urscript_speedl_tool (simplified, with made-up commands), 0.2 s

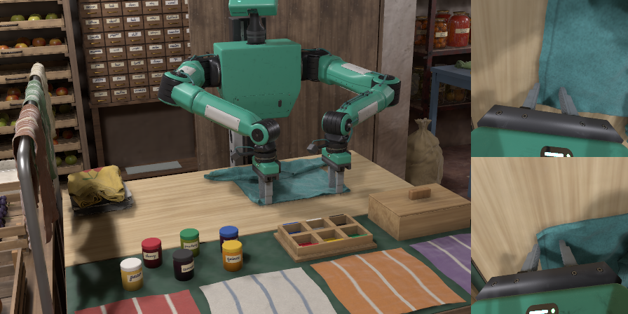R 68 664 1570, -1 100 0, -30 0 95, 40. L 294 664 1638, 0 100 0, -30 0 95, 40. Base. Camera 1462, -1 32 95, 100 4 0

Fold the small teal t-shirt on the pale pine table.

right: speedl(in_tool([0.000, 0.002, 0.012, 0.00, 0.00, 0.00]), a=5)
right: rq_move(161)
left: speedl(in_tool([0.001, -0.001, 0.012, 0.00, 0.00, 0.00]), a=5)
left: rq_move(162)
set_base([0.000, 0.000, 0.00])
